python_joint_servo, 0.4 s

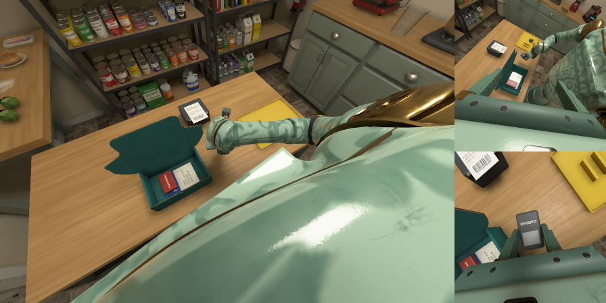R joints 24 40 -55 131 66 -135 -40, 347 -207 118, 37 -20 -91, -48 -88 -1, 44. L joints 69 61 -26 115 -83 106 -52, 344 200 522, -2 -81 -59, -99 -8 13, 110. Torso joints 454. Base. Camera 85 -39 623, 39 -29 -88, -59 -80 0
right.servo_j([0.422, 0.693, -0.962, 2.291, 1.155, -2.358, -0.695])
right.gripper.move(0.044)
left.servo_j([1.210, 1.071, -0.457, 2.010, -1.456, 1.853, -0.910])
left.gripper.move(0.110)
torso.move(0.454)
base.move(0.000, 0.000, 0.000)

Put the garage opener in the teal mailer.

right.servo_j([0.516, 0.427, -1.118, 2.180, 1.129, -2.438, -0.777])
right.gripper.move(0.033)
left.servo_j([1.208, 1.072, -0.455, 2.010, -1.454, 1.853, -0.911])
